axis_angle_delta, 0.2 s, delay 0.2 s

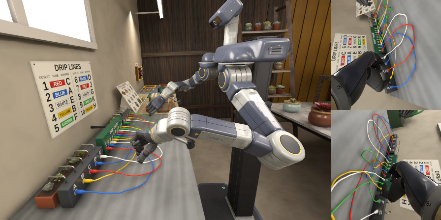R 472 -120 125, 64 -17 -75, 28 96 2, 9, tips 17 29 107, 18 64 108, 6 44 74, -10 40 66, -22 39 59. L 472 358 124, 63 19 -75, -29 96 1, 9, tips 17 -30 106, 18 -65 107, 7 -43 74, -10 -40 66, -21 -39 59. Base. Camera 345 845 458, 3 -95 -30, -100 -2 -4

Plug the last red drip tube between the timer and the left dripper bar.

right position: -0.4 -0.8 -0.1; rotation: -0.78 0.52 -0.34 1.7; thumb: 0.0 0.0 0.0; index: 0.0 0.0 0.0; middle: 0.0 0.0 -0.1; ring: 0.0 0.0 0.0; little: 0.1 0.0 0.0
left position: -0.5 0.1 0.1; rotation: -0.17 0.52 0.83 0.5; gripper: 0.9; thumb: 0.0 0.1 0.0; index: 0.0 0.0 0.0; middle: 0.0 0.0 0.0; ring: 0.0 0.0 0.0; little: 0.0 0.0 -0.1
base: 0.0 0.0 0.0
